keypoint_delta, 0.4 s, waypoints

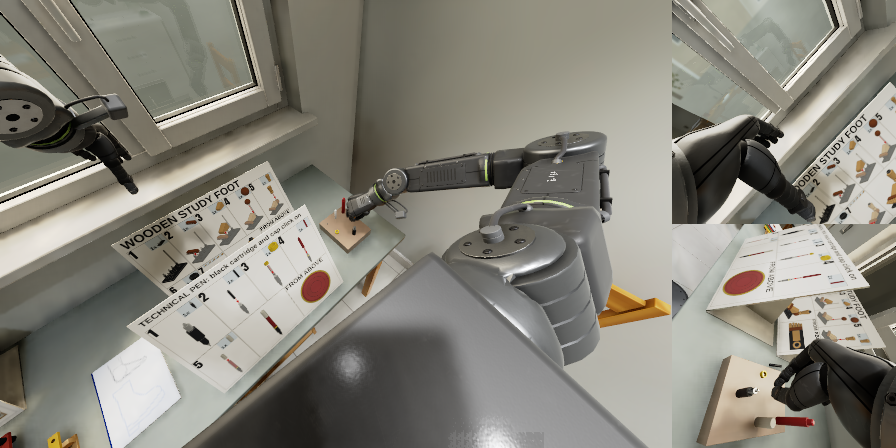R 62 585 424, -7 97 23, -97 -1 -24, 0, tips 13 32 104, 15 44 105, 5 33 63, -8 34 50, -18 33 46. L -362 268 295, 0 100 0, 59 0 -81, 81, tips 13 10 103, 18 -89 104, 3 -90 105, -11 -90 102, -24 -88 86. Base. Head -36 55. Camera 710, 0 82 57, 100 0 0

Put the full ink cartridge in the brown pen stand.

R459492524550506459478505472t500472501i498531501m500503500r500500503l500500502 L499500500501500499501500499 B501500501
